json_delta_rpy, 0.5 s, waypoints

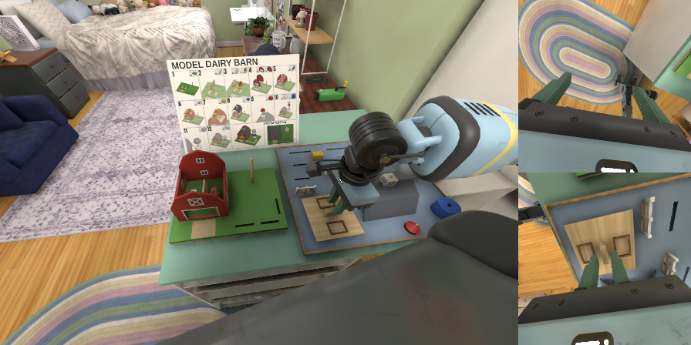R 364 -279 72, 0 0 -100, 99 -13 0, 22. L 403 397 205, 0 0 -100, 0 -100 0, 110. Base. Head -18 50. Camera 196 -24 481, 61 -20 -77, -31 -95 0

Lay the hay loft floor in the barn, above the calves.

{"right": {"position": {"x": -1.6, "y": -3.7, "z": -34.4}, "rotation": {"roll": 0.0, "pitch": 0.0, "yaw": -0.8}}, "left": {"position": {"x": 0.2, "y": 0.1, "z": -0.1}}, "base": {"forward": -0.1, "left": -0.1, "turn_left": 0.0}}
